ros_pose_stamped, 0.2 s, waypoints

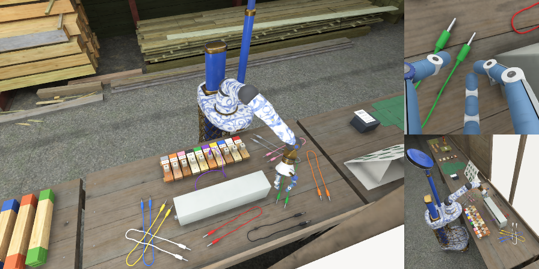R 662 60 68, 40 -30 -87, -67 -74 -5, 26, tips 0 -40 146, 10 5 147, -10 6 147. Base. Camera 1001 -448 1092, -61 18 -77, 31 95 -3
pose: {position: {x: 0.6625, y: 0.0603, z: 0.0678}, orientation: {x: 0.900, y: -0.351, z: 0.250, w: 0.071}}
gripper: {position: 0.0261}
thumb: {thumb_x: 0.0000, thumb_y: -0.0398, thumb_z: 0.1462}
index: {index_x: 0.0102, index_y: 0.0054, index_z: 0.1466}
middle: {middle_x: -0.0101, middle_y: 0.0060, middle_z: 0.1467}
base: {forward: 0.0000, left: 0.0000, turn_left: 0.000}

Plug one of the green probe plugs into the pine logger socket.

pose: {position: {x: 0.6616, y: 0.0604, z: 0.0485}, orientation: {x: 0.900, y: -0.351, z: 0.249, w: 0.069}}
gripper: {position: 0.0262}
thumb: {thumb_x: 0.0000, thumb_y: -0.0403, thumb_z: 0.1457}
index: {index_x: 0.0103, index_y: 0.0055, index_z: 0.1465}
middle: {middle_x: -0.0104, middle_y: 0.0063, middle_z: 0.1468}
base: {forward: 0.0005, left: 0.0008, turn_left: 0.000}
